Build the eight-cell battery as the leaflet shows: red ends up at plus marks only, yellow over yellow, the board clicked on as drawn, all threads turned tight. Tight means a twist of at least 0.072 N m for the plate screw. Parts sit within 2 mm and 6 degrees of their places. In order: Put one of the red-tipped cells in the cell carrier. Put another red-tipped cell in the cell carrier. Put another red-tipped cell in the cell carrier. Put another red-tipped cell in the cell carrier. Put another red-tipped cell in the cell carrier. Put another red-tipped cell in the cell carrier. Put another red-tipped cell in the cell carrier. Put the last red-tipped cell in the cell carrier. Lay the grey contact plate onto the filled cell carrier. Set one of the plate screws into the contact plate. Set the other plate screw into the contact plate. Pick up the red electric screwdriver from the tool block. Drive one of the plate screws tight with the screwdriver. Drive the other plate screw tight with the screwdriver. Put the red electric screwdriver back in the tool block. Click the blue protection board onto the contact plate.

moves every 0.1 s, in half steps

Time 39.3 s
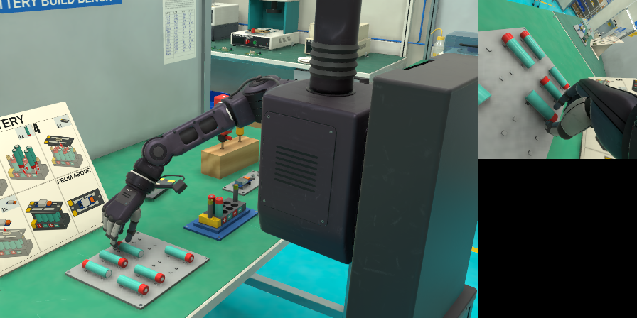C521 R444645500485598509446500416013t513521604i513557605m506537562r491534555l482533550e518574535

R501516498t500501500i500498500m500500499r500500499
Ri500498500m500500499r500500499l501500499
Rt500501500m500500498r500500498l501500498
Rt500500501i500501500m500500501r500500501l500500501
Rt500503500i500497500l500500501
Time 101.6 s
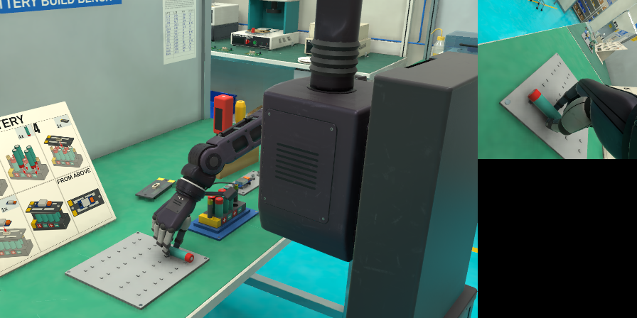C521 R470646497485598509446500416007t512526605i513554606m505537562r491534555l482533550e541577542

Rm500500499r500500498l500500499
Rm500500498l500500498
hold
hold
R501492498
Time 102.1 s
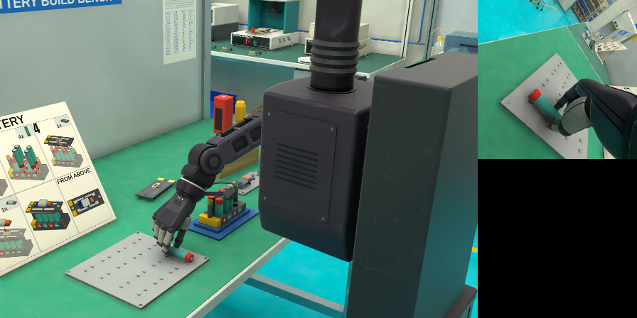C521 R470646497485598509446500416007t512526604i513553606m505537560r492534554l482533548e541577542

R503482497497500497500
R506468494494500492500
R509458492492500487500
R512452489491500484500
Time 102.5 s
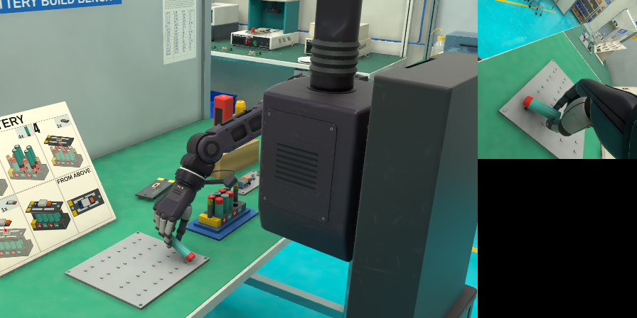C521 R472639496492600505446500416007t512526604i513553606m505537560r492534553l482533548e541574543

R515450488489500482500
R510450491489500482500
R506454494491500484500e497472503
R502462494493500489500
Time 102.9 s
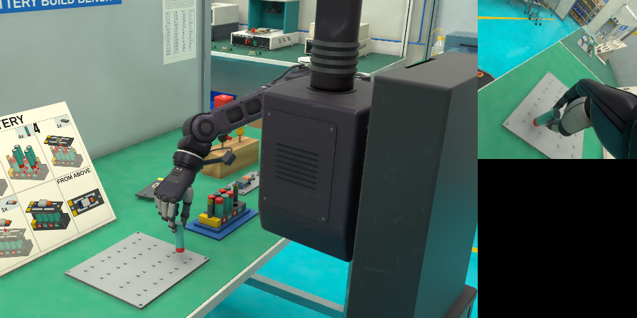C521 R474629494503600498446500416007t512526604i513553606m505537560r492534553l482533548e541569544

R501474496496500492500
R499486497
hold
hold
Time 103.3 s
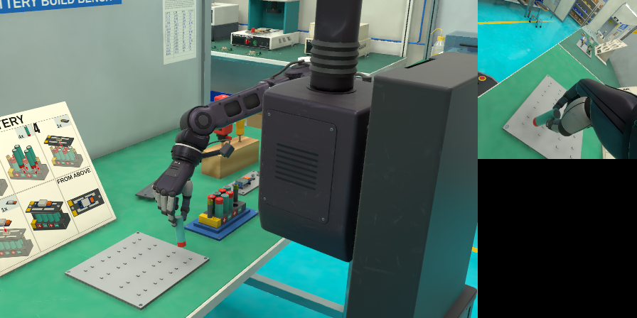C521 R474627494506600497446500416007t512526604i513553606m505537560r492534553l482533548e540567544

hold
R506496506499504502500t500507498i501493498m500500498r500501498l501500499
R513492517501510504500t501508497i502491497m500500497r500500498l501501498
R525486534503518509500t501509497i502490497r500500498
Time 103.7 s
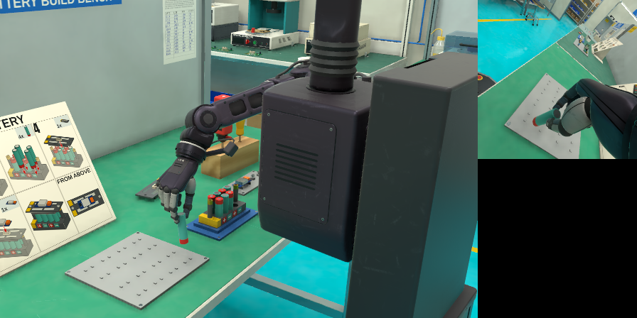C521 R476626496504600497443500418006t512526604i513553605m505537559r492534552l482533547e543567544

R535480546506526515500t501509498m500500497r500500498l500500498
R545474560507534517500r500500498l500500498
R551472568506538519500i501492498m500500497r500500498
R552470570506538521500
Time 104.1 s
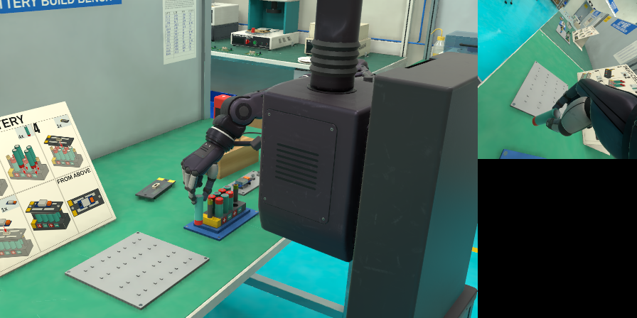C521 R485621510490600502424494435006t512526604i514553605m506537555r492534550l482534545e564564545

R554470573506540521500m500500498r500501498l500501498
R554472573508540520500
R554476573508538520500
R553484575507534517500i501491497m500501499r500501499
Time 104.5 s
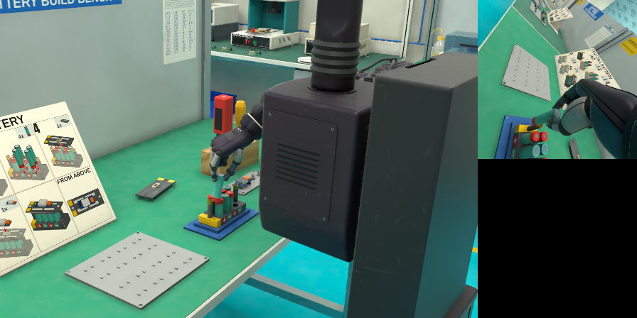C521 R496615526477597511411484458005t512527604i513553606m506537554r492535548l482535543e588564539

R551490574506530515500
R547496568504526512500
R540502558502522511500
R528504541504514508500
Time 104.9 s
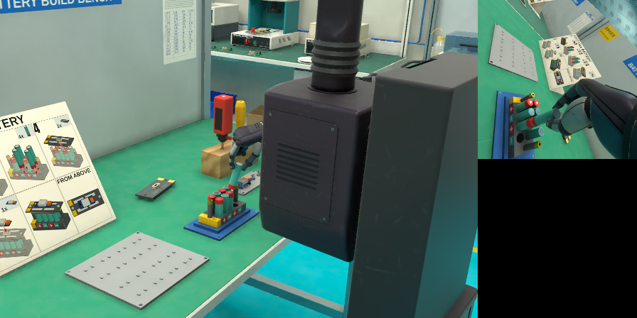C521 R504615539472594517407477472006t512526604i513552605m506538553r492535547l482535543e601563531

R518502527503508503500
R508500513
R501500503500502500500
hold
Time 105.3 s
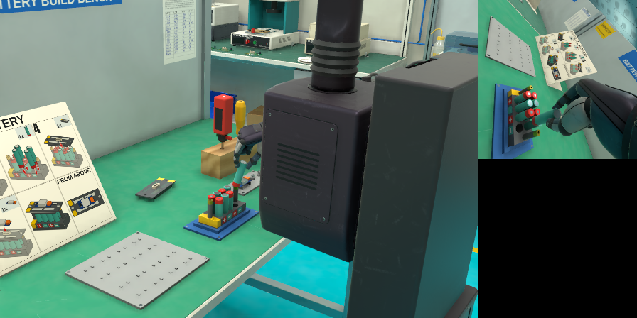C521 R507615543471594519406476475006t512526604i513552605m506538553r492535547l482535543e604563529

hold
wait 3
R495498496
Rt502509497r500501499
hold
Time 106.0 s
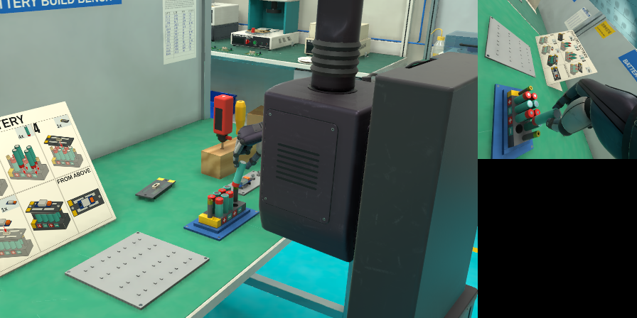C521 R507615543471594519406476475006t512526604i513552605m506538553r492535547l482535543e604563529

hold
R498508499506502502500
R498518499509502503500
R496532499509502503500
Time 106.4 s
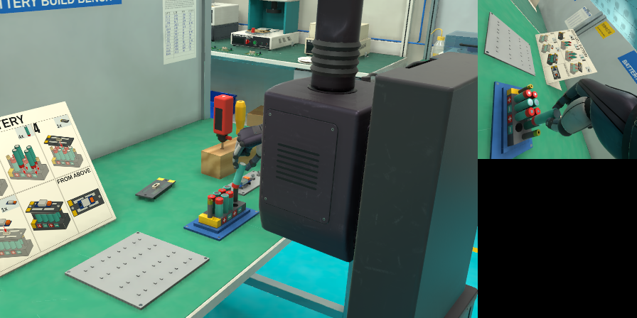C521 R507616543470593522406476476006t513526604i513552605m506538553r492536547l482535543e604563529

R497544497506502502500
R497546497
R499540497
R499528497
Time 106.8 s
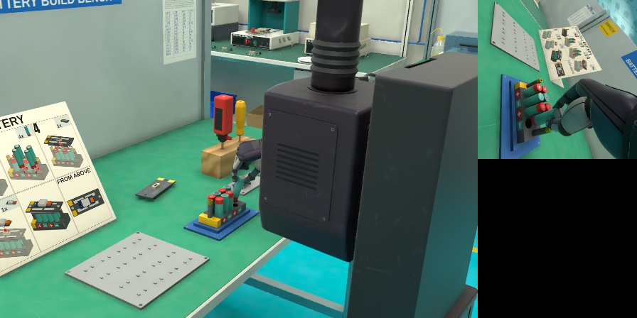C521 R506625543469592525406475476006t513526604i513552605m506538553r492536547l482535543e601564531

R499518497
R501510496501500498500
R501506496497500495500
R496502501492500487500
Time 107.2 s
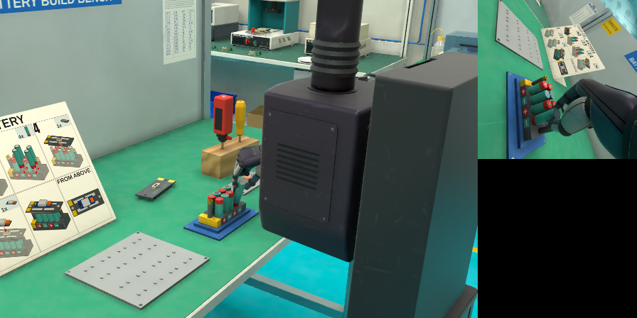C521 R507628543470592525406476476006t513526604i513552605m506538553r492536547l482535543e600565532

R488500504488500479500
R480498508484500473500
R480500510482500471500
R483502507485500476500e458496524
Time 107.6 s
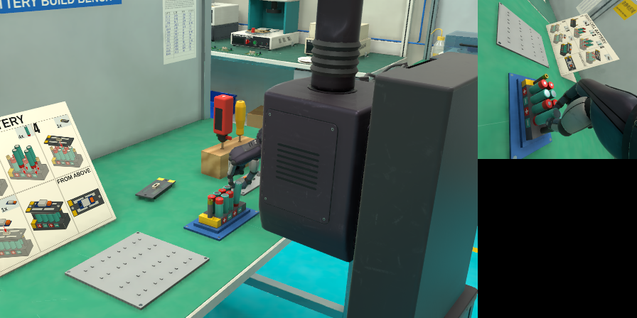C521 R504629544487598514403491478006t513526604i513553605m506538553r492536547l482535543e593565536

R486504504489500484500e468494519
R491506501
R496508501
hold
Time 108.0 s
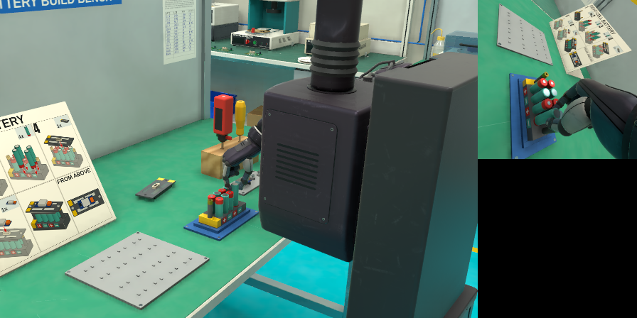C521 R503630545494599509403497478006t513526604i513553605m506538553r492536547l482535543e589565538

hold
R499500497501500498500
hold
hold
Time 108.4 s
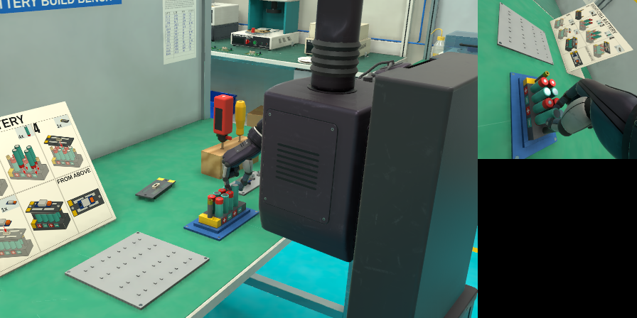C521 R503631545495599509403497478006t513526604i513553605m506538553r492536547l482535543e588565539

Rt500504499i500495499
Rt500499500i500499500
Rt500498500i500502500
Rt500498500i500502500
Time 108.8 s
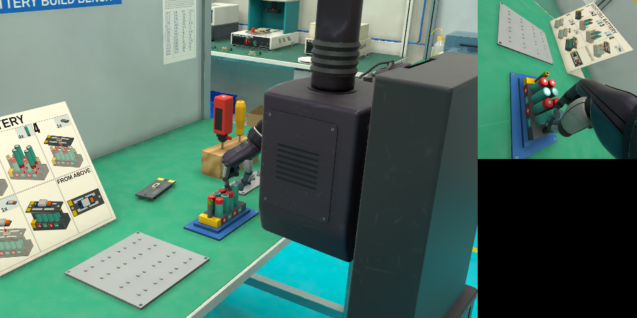C521 R503631545495599509403497478008t513525604i513553606m506538553r492536547l482535543e588565539

hold
Ri500501500
Rt500499500i500501500m500499504r500499501l501498502
Rm500498506r500498505l500498505
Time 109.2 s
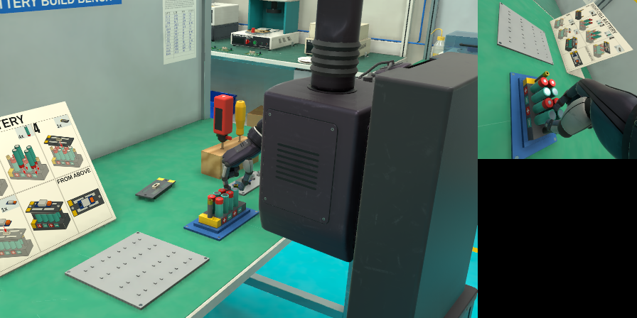C521 R503631545495599509403497478010t513524604i513555605m506537555r492536547l482534544e588565538

Rm500499506r500499504l500499503
Rm500500504r500499503l500500502
Rr500500502l500500501
Rm500500502
R499494497r500500502l500500501e503492499
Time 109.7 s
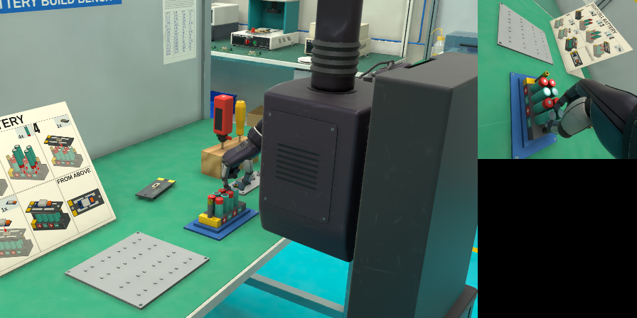C521 R503631545495599509403497478010t513523604i513556605m506536560r492534552l482533547e588565538

R499482497l501500501e503482499
R499470497r500500502l501500501e502470501
R501460498m500500501l500500501e503462499
R499450497r500500502l500500502e503456499
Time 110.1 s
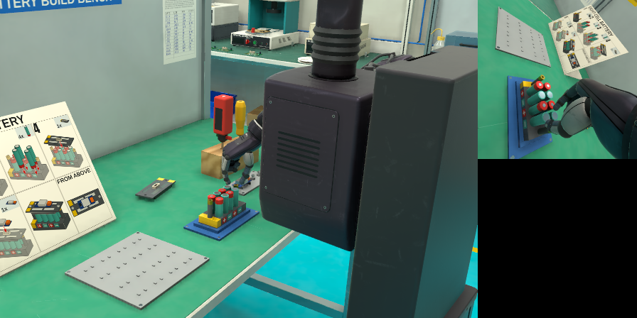C521 R503625545495599509403497478010t513523604i513556605m506536561r492534554l482533548e588559538

R499442497e505452497
R499444497e503450499
R501452498e503452499
R499456497e500452500
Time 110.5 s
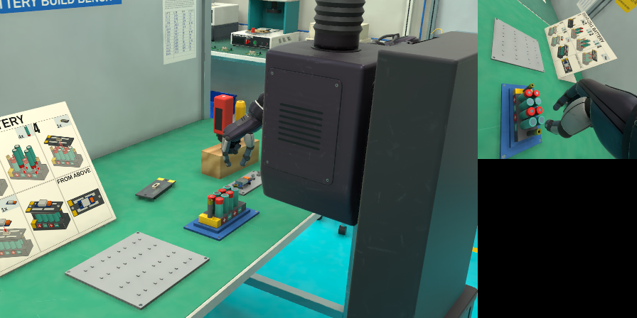C521 R503614545495599509403497478010t513523604i513556605m506536562r492534555l482533550e589549538

R499454497e500454500
R498452499e503454499
R499452497e503454499
R499456497e500452500
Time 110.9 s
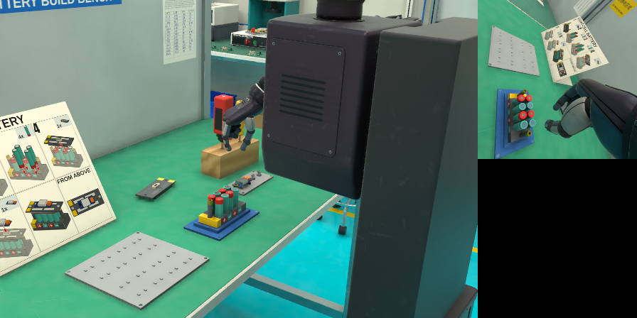C521 R503604545495599509403497478010t513523604i513556605m506536562r492534555l482533550e589540538

R499454497e500452500
R499452497e503452499
R499450497e503454499
R501452498e503454499
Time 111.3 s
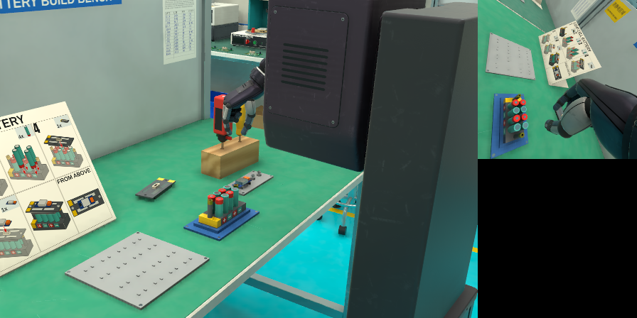C521 R503594545495599509403497478010t513523604i513556605m506536562r492534555l482533550e589530538

R501456498e502454501
R499460497e500456500
R496464499e497460501
R499476497e497466501
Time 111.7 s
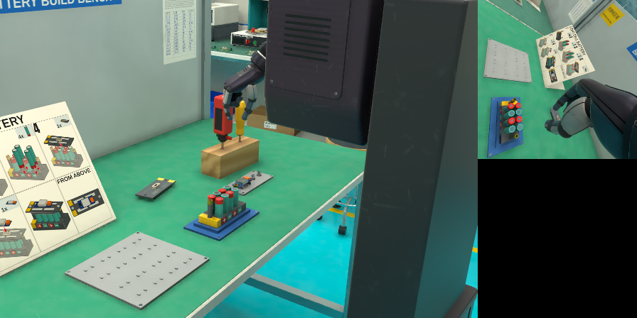C521 R503586545495599509403497478010t513523604i513556605m506536562r492534555l482533550e588521538

hold
R499496497
hold
hold
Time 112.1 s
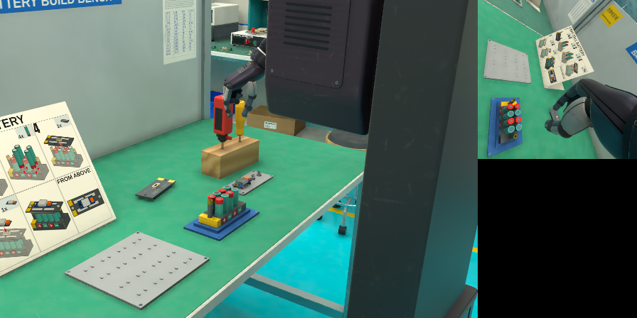C521 R503585545495599509403497478010t513523604i513556605m506536562r492534555l482533550e588518539

hold
R503504497500494500500
R509510499501486498500
R517520499499472497500
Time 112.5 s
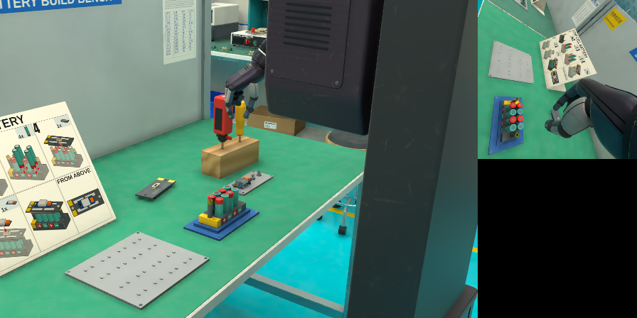C521 R504586545495599509404498471010t513523604i513556605m506536562r492534555l482533550e588519539

R523528499497460495500
R530536499497450495500
R532540500497442495500
R534544499497438497500
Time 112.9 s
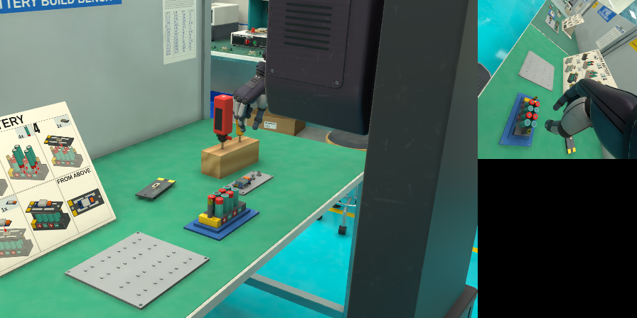C521 R510594546496600505421500439010t513523604i513556605m506536562r492534555l482533550e585521540

R536544499495438496500
R536544499497438495500
R535542501497440495500
R532540500497446495500
